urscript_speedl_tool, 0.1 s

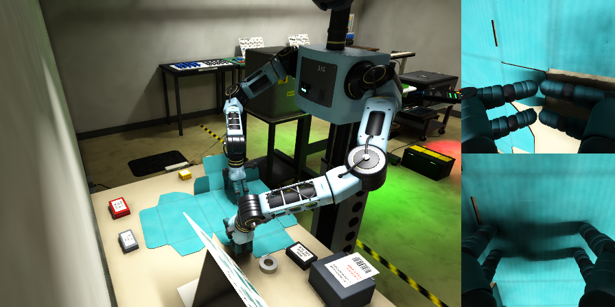R 16 674 960, 0 100 -1, 39 0 -92, 96, tips 19 -57 131, 19 56 131, -19 55 131, -19 -57 131. L 10 674 700, -18 88 43, 35 47 -81, 1, tips 19 9 106, 19 -8 104, -19 -9 105, -19 8 105. Base. Camera 689, 0 46 89, 100 1 0

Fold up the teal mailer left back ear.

speedl(in_tool([0.000, 0.000, 0.000, 0.00, 0.00, 0.00]), a=5) # right
rq_move(36) # right
set_thumb([0.000, 0.000, 0.000]) # right
set_index([0.000, 0.000, 0.000]) # right
set_middle([0.000, 0.011, -0.002]) # right
set_ring([0.000, 0.000, 0.000]) # right
speedl(in_tool([-0.003, 0.023, 0.056, 0.00, 0.00, 0.00]), a=5) # left
rq_move(232) # left
set_thumb([0.000, 0.000, 0.000]) # left
set_index([0.000, 0.000, 0.000]) # left
set_middle([0.000, 0.000, 0.000]) # left
set_ring([0.000, 0.000, 0.000]) # left
set_base([0.000, 0.000, 0.00])
